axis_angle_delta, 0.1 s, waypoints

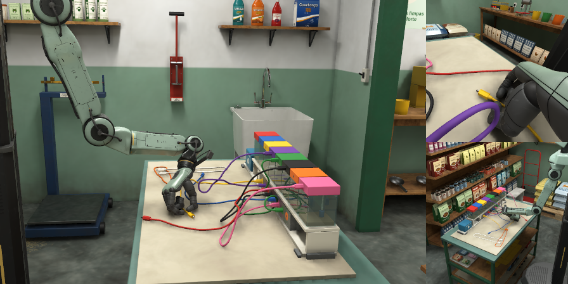R 455 -176 8, 15 -45 -88, -95 -33 0, 1, tips 24 42 127, 24 73 129, 8 52 87, -14 48 78. Base. Camera 31 -1440 595, 37 90 -24, 93 -37 2

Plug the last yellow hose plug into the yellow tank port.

position: -0.1 -0.8 -0.6; rotation: 0.13 0.03 0.99 1.1; gripper: 2.2; thumb: -0.2 -1.5 0.2; index: -0.2 1.0 0.2; middle: 0.0 0.0 0.2; ring: 0.0 0.0 0.2
base: 0.0 0.0 0.0
